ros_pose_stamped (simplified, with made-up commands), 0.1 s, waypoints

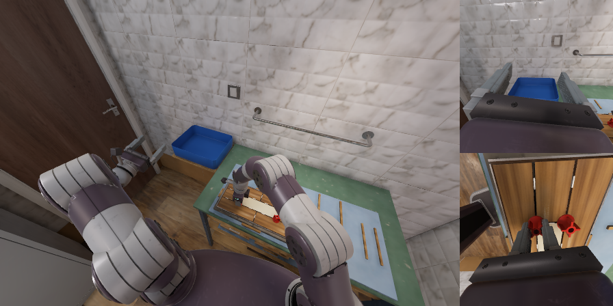R 430 46 69, 0 0 -100, 99 -10 0, 26. L 443 431 400, 98 -16 7, -14 -97 -21, 94. Base. Camera 23 18 824, 70 14 -70, 19 -98 0
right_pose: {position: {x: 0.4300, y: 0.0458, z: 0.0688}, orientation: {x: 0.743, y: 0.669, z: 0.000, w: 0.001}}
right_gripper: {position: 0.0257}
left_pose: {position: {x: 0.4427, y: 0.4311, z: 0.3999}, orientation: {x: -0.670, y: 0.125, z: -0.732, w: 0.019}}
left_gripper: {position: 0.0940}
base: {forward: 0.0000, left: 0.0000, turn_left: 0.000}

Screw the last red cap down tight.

right_pose: {position: {x: 0.4295, y: 0.0467, z: 0.0698}, orientation: {x: 0.877, y: 0.481, z: -0.001, w: 0.001}}
right_gripper: {position: 0.0001}
left_pose: {position: {x: 0.4428, y: 0.4311, z: 0.3999}, orientation: {x: -0.669, y: 0.125, z: -0.732, w: 0.019}}
base: {forward: 0.0000, left: 0.0008, turn_left: 0.000}
